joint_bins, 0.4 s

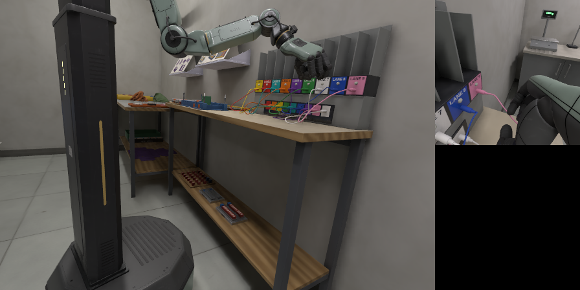R joints 49 13 97 -18 -67 67, 478 -500 1011, 48 -13 -87, -26 -96 0, 10, tips 22 35 129, 23 77 131, 8 53 89, -13 48 79. Torso joints 792. Base. Camera -312 -827 934, 69 69 -23, 72 -69 7

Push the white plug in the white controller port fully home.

121 120 137 123 125 135 23 128 128 128 128 128 128 128 128 128 128 128 128 128 128 128 128
